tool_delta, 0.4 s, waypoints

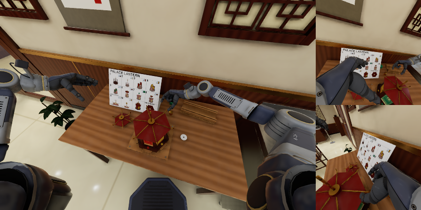R 46 508 422, -58 73 -35, -50 3 87, 41, tips 15 9 124, 15 85 125, 7 43 74, -10 40 66, -22 39 59. L -319 350 381, 78 62 -11, -15 0 -99, 96, tips 15 12 123, 21 -106 124, 4 -106 125, -13 -107 122, -28 -104 102. Base. Camera 739, 0 77 64, 100 0 0

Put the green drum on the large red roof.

R407555470466491545501t500500500i500500500m500500500r500500500l500500500 L500500500500500500500 B500500500
